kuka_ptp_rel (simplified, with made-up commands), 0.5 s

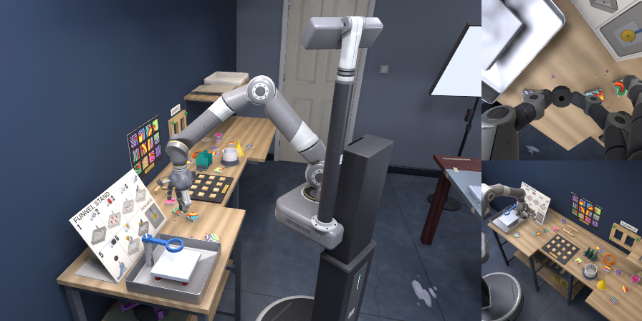R joints -27 35 15 97 -27 57 46, 513 350 166, 0 0 -100, 97 -26 1, 23, tips 0 -24 175, 30 96 176, 0 22 177, -30 99 175. Torso joints 814. Base. Camera -509 1016 951, 64 -64 -43, -70 -71 1

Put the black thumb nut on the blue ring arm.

PTP_REL {A1 2.65, A2 1.91, A3 11.19, A4 -6.70, A5 -9.96, A6 9.69, A7 -39.99}
GRIP(8.0)
SET_index({index_x 0.0, index_y -1.5, index_z 0.8})
SET_ring({ring_x 0.0, ring_y -1.2, ring_z 0.6})
SET_torso({t1 1.2})
